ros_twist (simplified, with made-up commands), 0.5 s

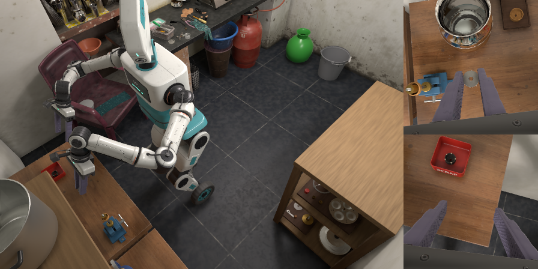R 539 -158 976, 45 7 -89, 17 -99 0, 82. L 593 258 1071, 39 2 -92, 6 -100 0, 25. Base. Camera 516 990 2040, -36 -50 -79, -76 64 -5

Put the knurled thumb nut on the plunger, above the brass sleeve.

right_twist: {linear: {x: 0.000, y: 0.000, z: 0.000}, angular: {x: 0.00, y: 0.00, z: 0.00}}
right_gripper: {position: 0.082}
left_twist: {linear: {x: -0.071, y: 0.201, z: -0.017}, angular: {x: 0.00, y: -0.01, z: 0.34}}
left_gripper: {position: 0.000}
cmd_vel: {linear: {x: 0.000, y: 0.000}, angular: {z: 0.000}}
